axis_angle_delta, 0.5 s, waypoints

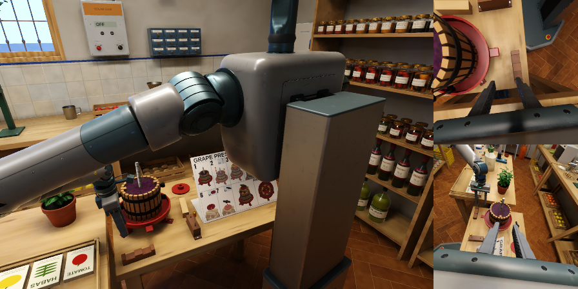R 465 -10 1226, 26 70 -66, 96 -26 11, 35. L 394 387 886, -2 -14 -99, -99 15 0, 54. Base. Camera -385 484 1528, 76 -51 -40, -56 -83 -1

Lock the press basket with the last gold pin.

right position: -5.5 6.1 -12.0; rotation: -0.85 0.52 0.04 20.2
left position: -4.5 0.1 -6.6; rotation: -0.99 0.11 -0.01 2.0
base: 0.0 0.0 0.0
